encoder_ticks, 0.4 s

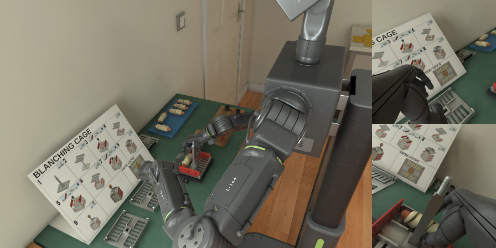R joints 5 22 -47 114 -10 -59 62, 428 -14 49, 16 31 -94, 99 0 17, 22, tips 12 14 104, 13 62 105, 5 37 58, -8 35 51, -18 34 46. L joints 22 70 -51 123 35 -34 59, 448 205 130, 7 -36 -93, -98 17 -14, 18, tips 14 -18 91, 14 -61 92, 5 -36 62, -8 -34 55, -18 -33 50. Torso joints 849. Base. Camera 15 759 855, 38 -71 -59, -90 -44 -5
2107,2296,1510,3343,1933,1375,2758,22,12,14,104,13,62,105,5,37,58,-8,35,51,-18,34,46,2300,2839,1471,3447,2442,1658,2718,18,14,-18,91,14,-61,92,5,-36,62,-8,-34,55,-18,-33,50,849,0,0,2048

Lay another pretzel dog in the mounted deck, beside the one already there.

2151,2273,1598,3342,1954,1238,2812,21,12,16,104,13,62,105,5,37,62,-8,34,55,-18,33,49,2300,2839,1471,3447,2444,1658,2718,19,14,-18,91,14,-61,92,5,-37,62,-8,-33,54,-18,-33,50,849,0,0,2048
